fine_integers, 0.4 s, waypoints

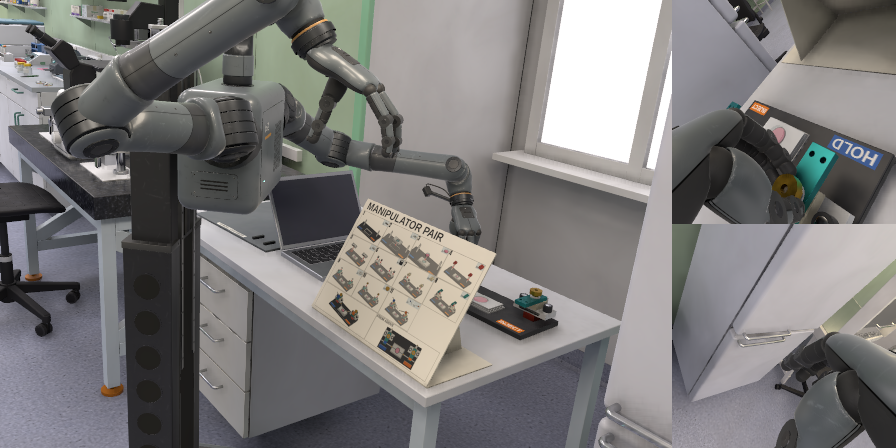R 339 -448 531, 0 0 -100, 98 -19 0, 96, tips 17 -13 122, 29 106 123, 6 107 125, -18 107 121. L 583 327 95, 0 0 -100, -34 94 0, 19, tips 17 -29 123, 25 -64 124, 6 -65 124, -14 -43 56. Base. Camera 419 -1409 715, -9 95 -31, 99 12 7
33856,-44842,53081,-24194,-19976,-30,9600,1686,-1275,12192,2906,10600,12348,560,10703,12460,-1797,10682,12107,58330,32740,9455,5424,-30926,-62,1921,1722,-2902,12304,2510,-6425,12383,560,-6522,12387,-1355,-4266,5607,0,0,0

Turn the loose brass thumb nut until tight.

33858,-44861,53073,-24186,-19971,-29,9600,1682,-1267,12195,2905,10593,12350,560,10697,12462,-1797,10676,12109,58397,32686,9683,-3987,-31178,32,408,1998,-5947,11055,2408,-4957,11872,560,-5103,11775,-1335,-4189,5673,-7,0,6
